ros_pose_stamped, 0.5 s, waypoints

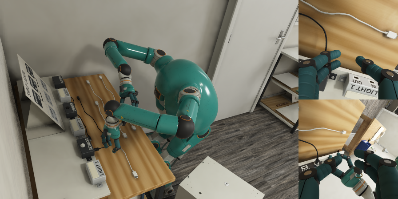R 405 210 202, 7 83 -56, -59 48 64, 23, tips 0 -21 145, 12 20 147, -12 20 147. L 517 338 106, -1 -1 -100, -43 90 0, 29, tips 0 23 145, 12 -23 146, -12 -23 147. Base. Camera 716 1142 985, -33 -75 -57, -94 32 13
right_pose: {position: {x: 0.4045, y: 0.2101, z: 0.2020}, orientation: {x: -0.261, y: 0.842, z: 0.437, w: 0.177}}
right_gripper: {position: 0.0231}
right_thumb: {thumb_x: 0.0000, thumb_y: -0.0207, thumb_z: 0.1453}
right_index: {index_x: 0.0115, index_y: 0.0195, index_z: 0.1466}
right_middle: {middle_x: -0.0115, middle_y: 0.0195, middle_z: 0.1467}
left_pose: {position: {x: 0.5170, y: 0.3384, z: 0.1061}, orientation: {x: 0.219, y: -0.976, z: 0.003, w: 0.008}}
left_gripper: {position: 0.0288}
left_thumb: {thumb_x: 0.0000, thumb_y: 0.0234, thumb_z: 0.1454}
left_index: {index_x: 0.0115, index_y: -0.0225, index_z: 0.1463}
left_middle: {middle_x: -0.0115, middle_y: -0.0226, middle_z: 0.1466}
base: {forward: 0.0000, left: 0.0000, turn_left: 0.000}

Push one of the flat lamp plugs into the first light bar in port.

right_pose: {position: {x: 0.4047, y: 0.2099, z: 0.2020}, orientation: {x: -0.261, y: 0.842, z: 0.437, w: 0.177}}
right_gripper: {position: 0.0241}
right_thumb: {thumb_x: 0.0000, thumb_y: -0.0210, thumb_z: 0.1454}
right_index: {index_x: 0.0115, index_y: 0.0204, index_z: 0.1469}
right_middle: {middle_x: -0.0115, middle_y: 0.0204, middle_z: 0.1469}
left_pose: {position: {x: 0.4616, y: 0.3976, z: 0.1040}, orientation: {x: 0.608, y: -0.794, z: 0.004, w: 0.002}}
left_gripper: {position: 0.0291}
left_thumb: {thumb_x: 0.0000, thumb_y: 0.0233, thumb_z: 0.1455}
left_index: {index_x: 0.0115, index_y: -0.0224, index_z: 0.1463}
left_middle: {middle_x: -0.0115, middle_y: -0.0225, middle_z: 0.1467}
